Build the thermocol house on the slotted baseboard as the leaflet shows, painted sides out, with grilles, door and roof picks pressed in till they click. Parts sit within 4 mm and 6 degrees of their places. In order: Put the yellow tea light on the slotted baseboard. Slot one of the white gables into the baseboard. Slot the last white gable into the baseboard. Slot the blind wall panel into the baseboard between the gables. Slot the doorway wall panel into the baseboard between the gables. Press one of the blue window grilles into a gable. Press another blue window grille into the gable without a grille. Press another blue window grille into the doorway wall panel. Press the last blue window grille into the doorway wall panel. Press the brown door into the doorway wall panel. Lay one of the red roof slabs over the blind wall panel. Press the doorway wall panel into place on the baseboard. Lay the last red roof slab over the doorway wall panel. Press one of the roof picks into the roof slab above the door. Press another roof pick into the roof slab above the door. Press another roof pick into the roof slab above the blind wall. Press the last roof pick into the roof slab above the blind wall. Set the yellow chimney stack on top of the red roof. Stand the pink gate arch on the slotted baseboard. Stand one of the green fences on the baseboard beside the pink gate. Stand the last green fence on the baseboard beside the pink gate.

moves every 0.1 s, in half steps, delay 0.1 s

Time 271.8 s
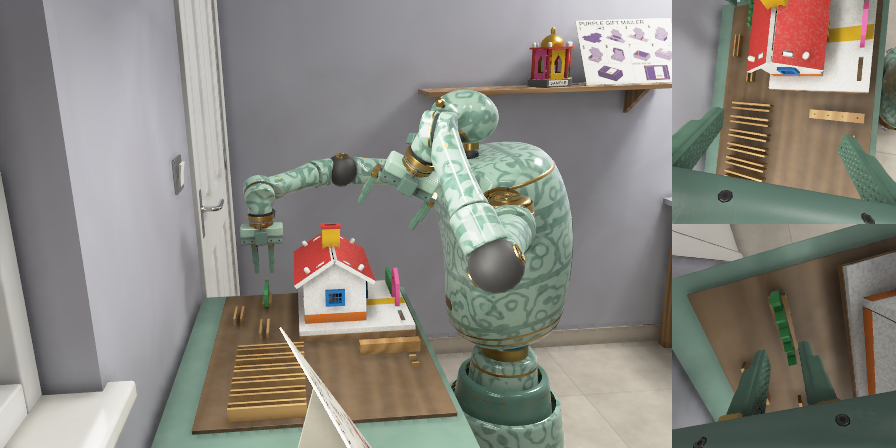C515 R447643641500600500600500507028e502582689 L524581563458583537588547496110e564585493

hold
hold
hold
hold
R504514502
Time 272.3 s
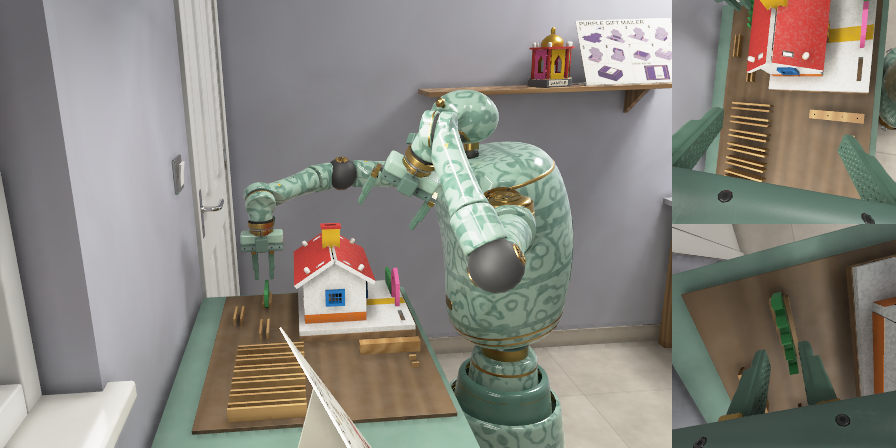C515 R447645641500600500600500507028e501583690 L524581563458583537588547496110e564585493

R505530504
R503538503
R502536501
R502532501
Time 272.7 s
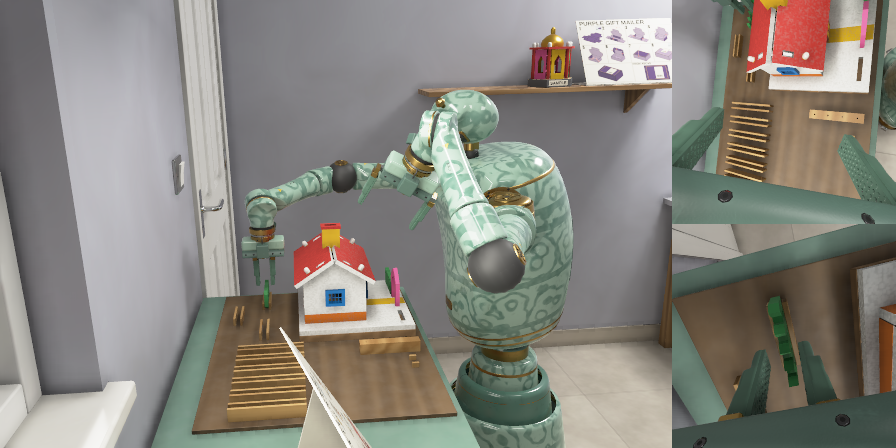C515 R447651642500600500600500507028e501586690 L524581563458583537588547496110e564585493

R502526501
R502516501
hold
hold
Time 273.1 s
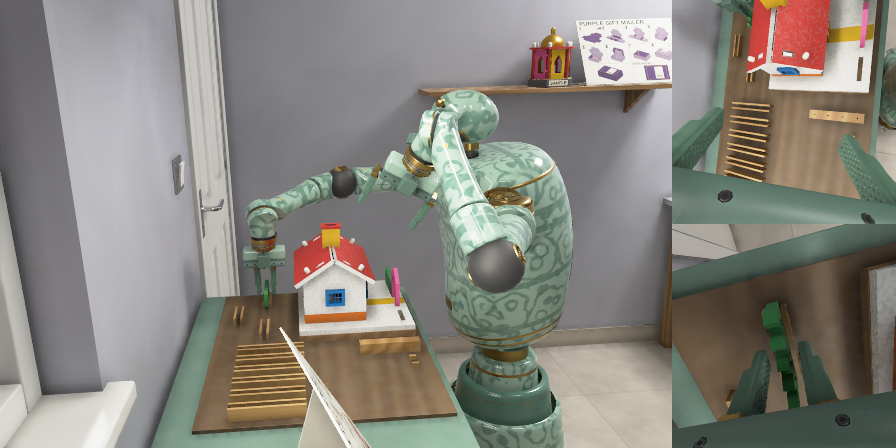C515 R448657642500600500600500507028e501590690 L524581563458583537588547496110e564585493

R500498500500500500497
hold
hold
R502498501500500500497
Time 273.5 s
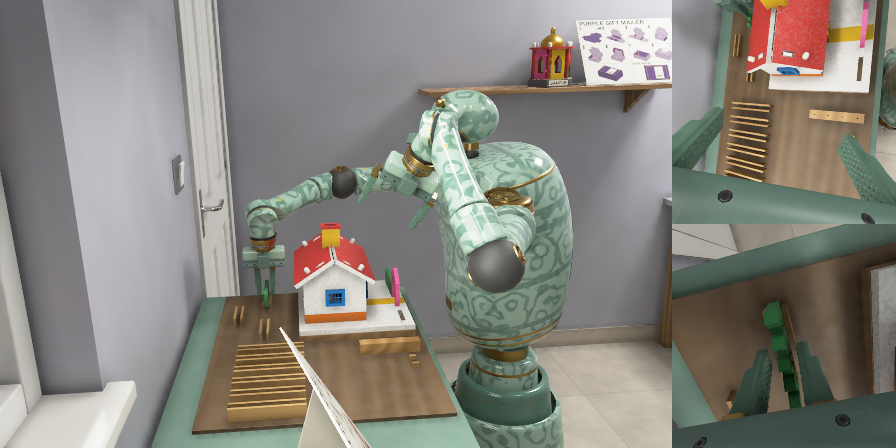C515 R448657642500600500600500507025e501590690 L524581563458583537588547496110e564585493

hold
R502498501500500500497
hold
R500498500500500500497
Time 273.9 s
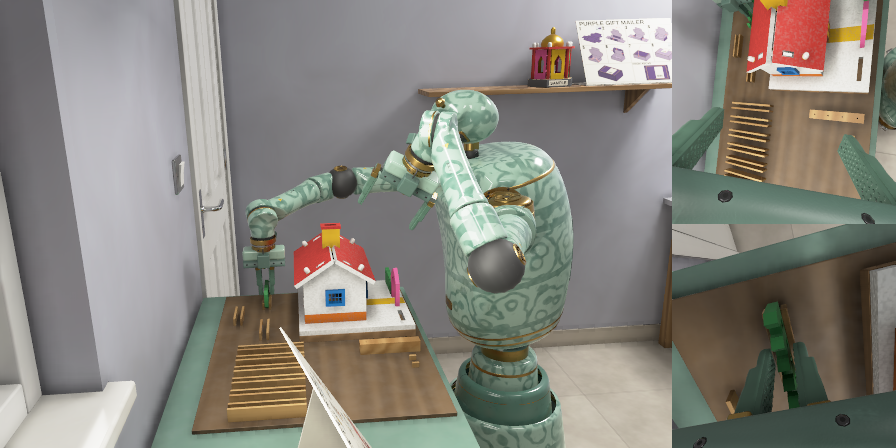C515 R448657642500600500600500507019e501590690 L524581563458583537588547496110e564585493

hold
R500500500500500500497
hold
R502500501500500500497
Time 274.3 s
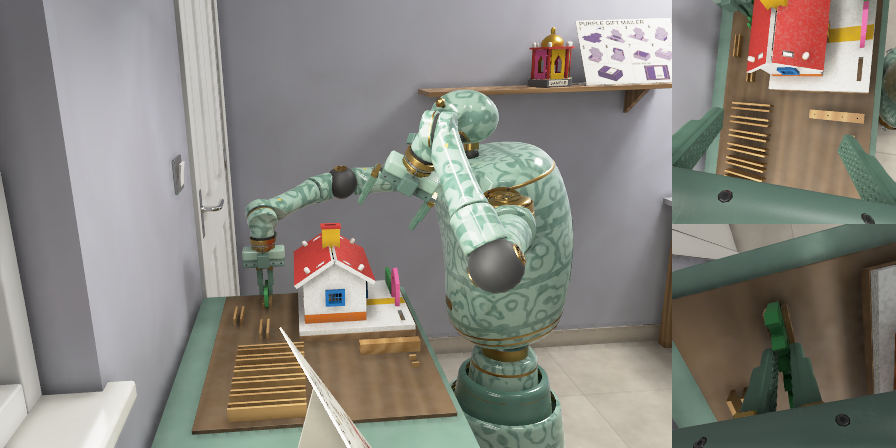C515 R447657642500600500600500507013e501590690 L524581563458583537588547496110e564585493

hold
R502498501500500500497
hold
hold
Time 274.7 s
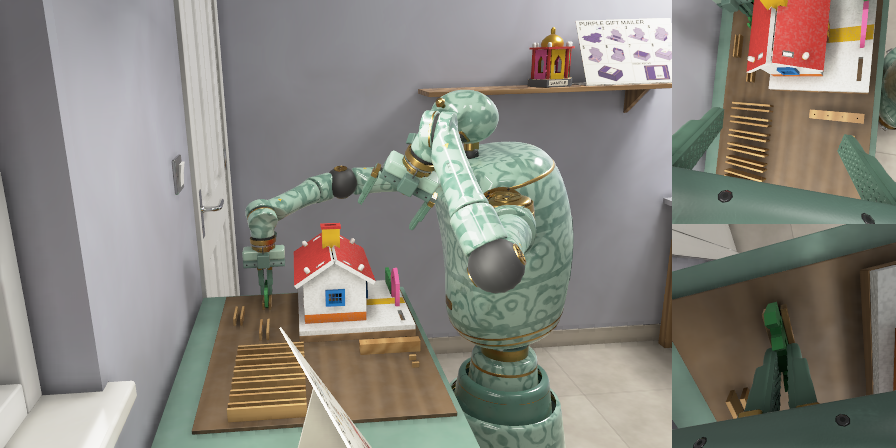C515 R448657642500600500600500507008e501590690 L524581563458583537588547496110e564585493

R500494500
R500474500
R503450499
R511424494
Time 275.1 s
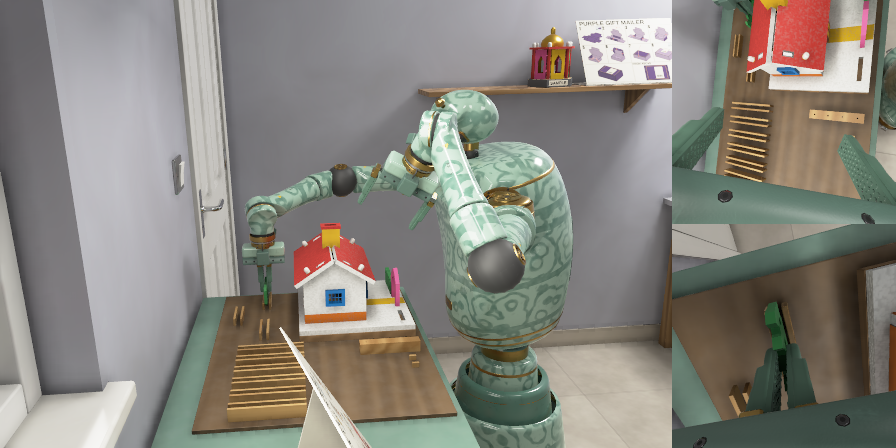C515 R448651642500600500600500507007e501586690 L524581563458583537588547496110e564585493

R523408488
R538404480
R547406473499500497500
R550406472
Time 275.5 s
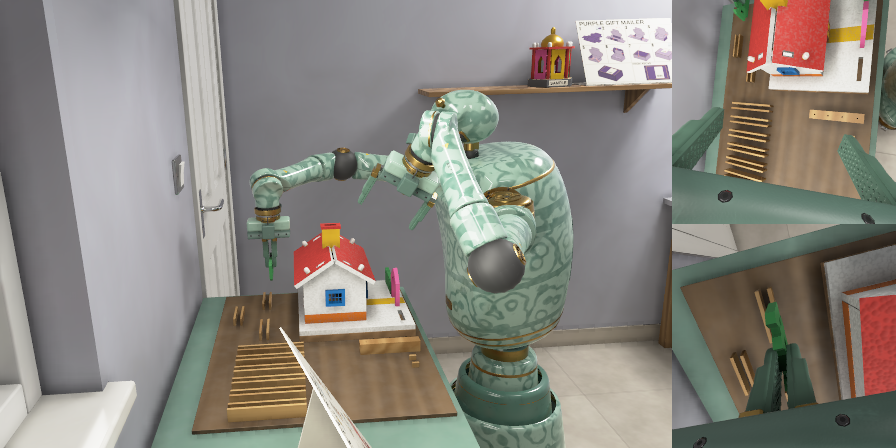C515 R455631638500600500600500507007e503574693 L524581563458583537588547496110e564585493

R551406470502500496500
R553408469
R555408470
R558410469
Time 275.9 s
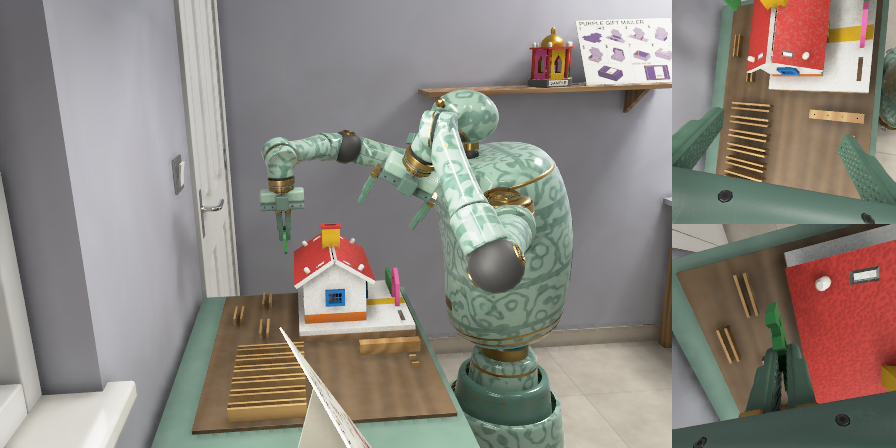C515 R466610631501600501600499507007e506561692 L524581563458583537588547496110e564585493

R559412467501500498500e518452480
R561412466502498496500e520452474
R560414468e524452476
R565418468
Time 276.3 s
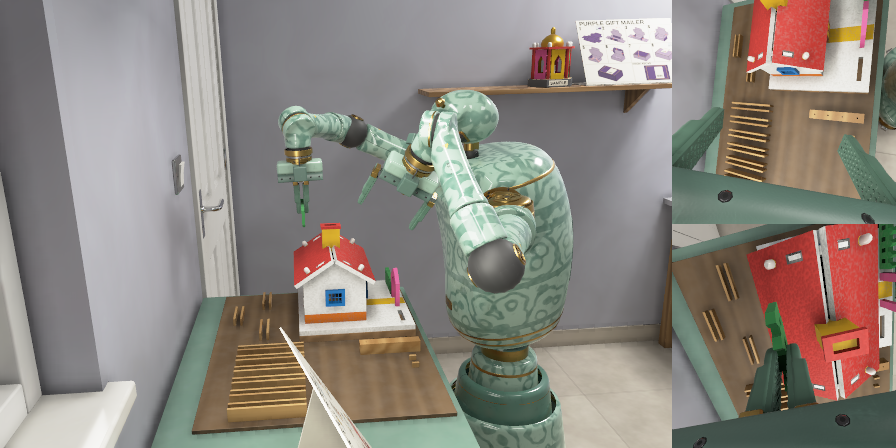C515 R479591624502600501600498507007e511550687 L524581563458583537588547496110e564585493

R568422465501500498500
R572424462
R576430462501500498500
R583442461
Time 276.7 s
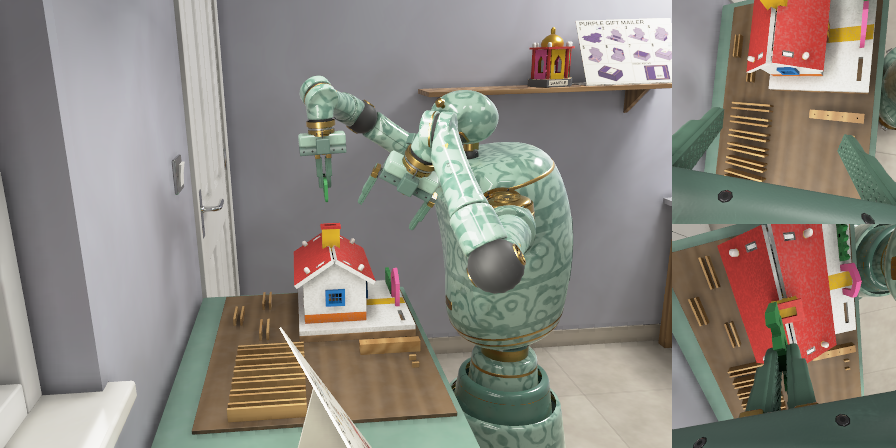C515 R495574616503600502600497507007e518539681 L524581563458583537588547496110e564585493

R586456460501500498500
R583476463
R574496467
R565516472500500500500
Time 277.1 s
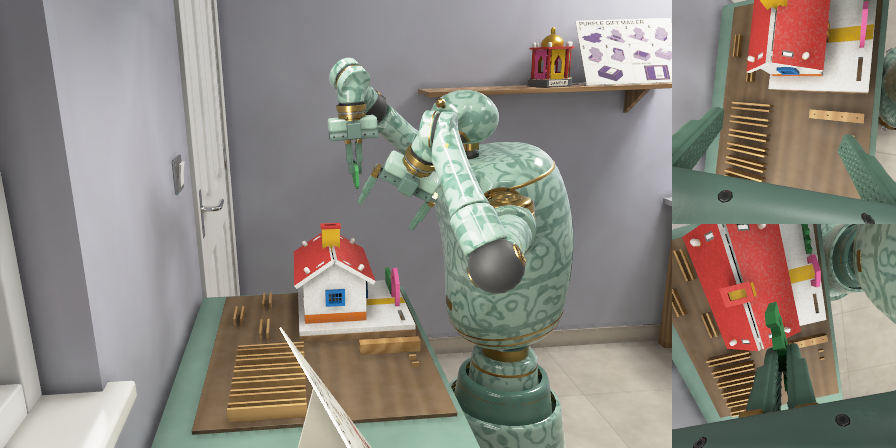C515 R511568608504600503600496507007e522535676 L524581563458583537588547496110e564585493

R557536475
R556560477500500500500
R553582480e463552485
R546594486499500502500e457564487
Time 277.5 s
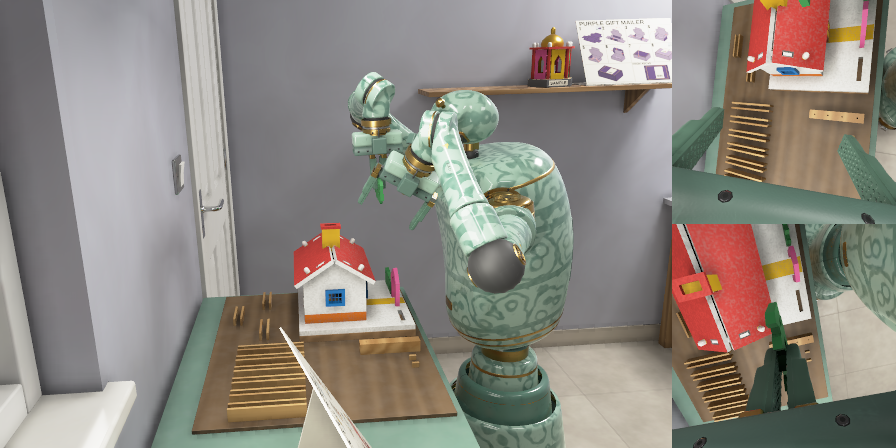C515 R524579603503600503600497507007e520539673 L524581563458583537588547496110e564585493

R536600488
R528604491499500502500
R525606494
R520606496497500501500
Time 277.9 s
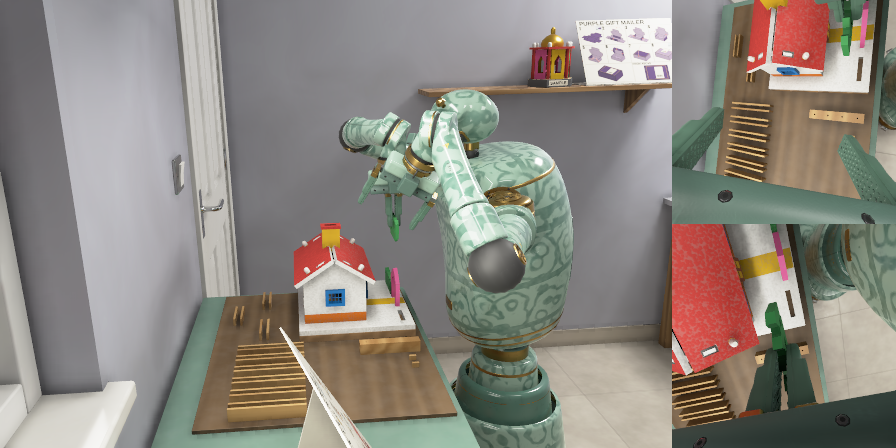C515 R533604600501600502600499507007e510557668 L524581563458583537588547496110e564585493

R514606498
R511606500e479574493
R509606500499500502500
R506604501
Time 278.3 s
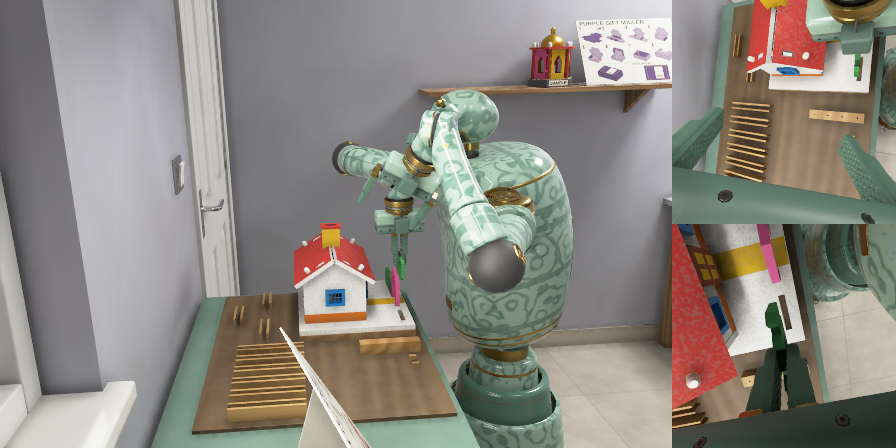C515 R535628600500600501600500507007e506572666 L524581563458583537588547496110e564585493

R505594502
R505572504
R503548503
R501524503
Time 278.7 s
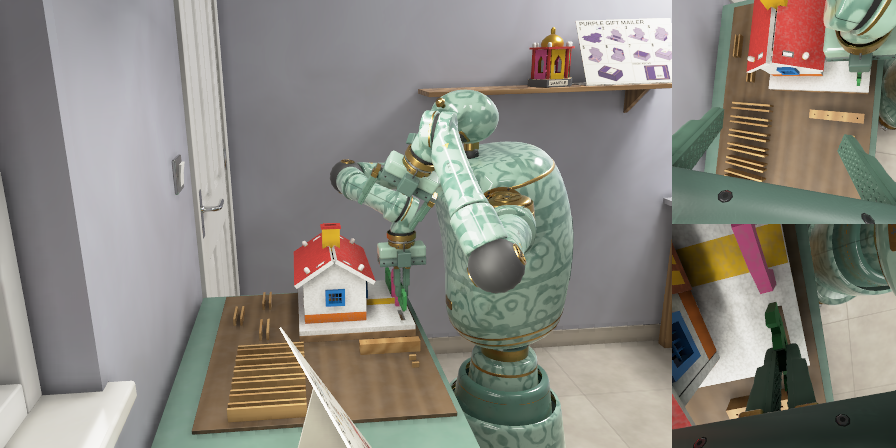C515 R536645600500600501600500507007e505582665 L524581563458583537588547496110e564585493

hold
hold
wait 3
R499498502
hold
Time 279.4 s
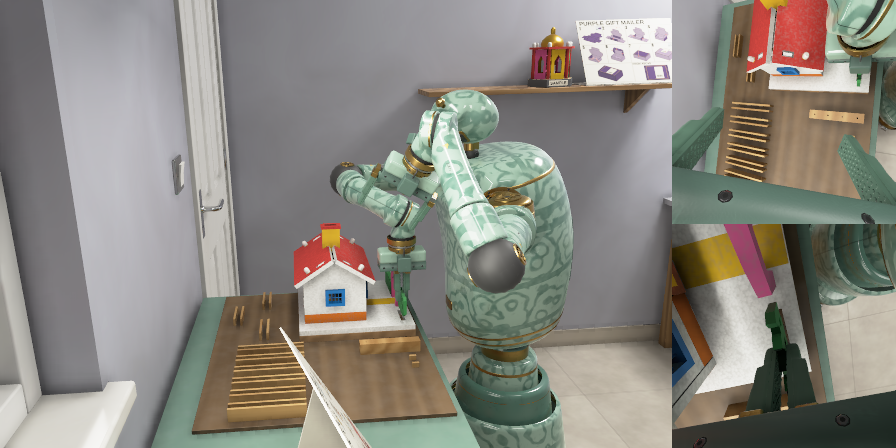C515 R536646600500600501600500507007e505583666 L524581563458583537588547496110e564585493

hold
hold
R501508503497500501500
R502518505497500503500
R503526503
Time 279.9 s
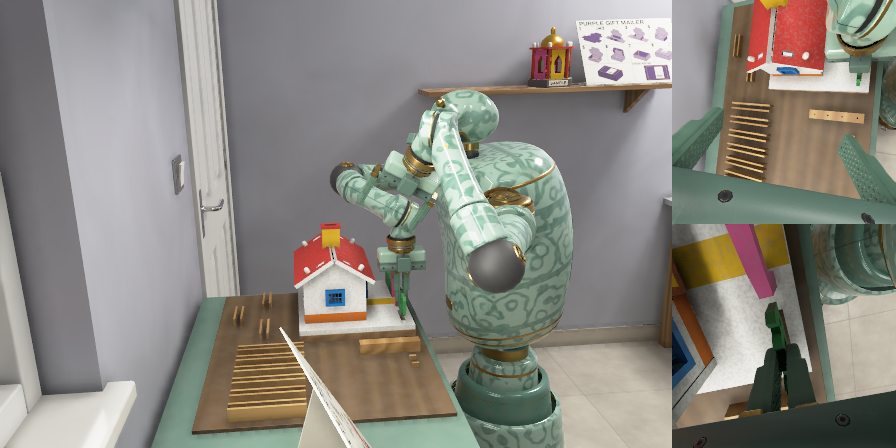C515 R536647601500600499600501507007e504584667 L524581563458583537588547496110e564585493

R502528501
R500516500
hold
hold
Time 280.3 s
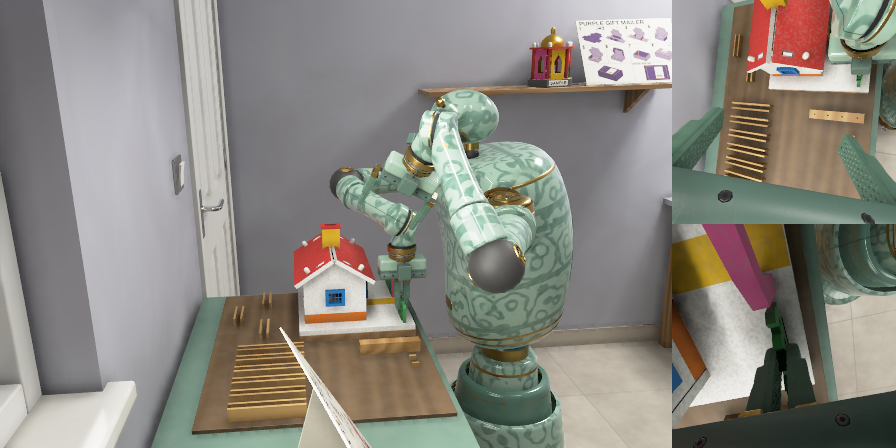C515 R536652601499600499600501507007e504586666 L524581563458583537588547496110e564585493

R502500501
hold
hold
R500498500500500500513
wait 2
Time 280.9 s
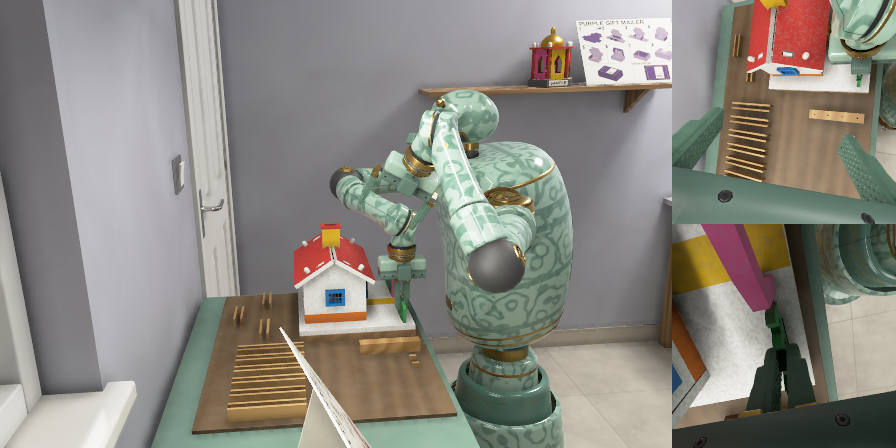C515 R536652601499600499600501507021e504586666 L524581563458583537588547496110e564585493

R502500501
R502488501
R502466501
R500444504499506502500
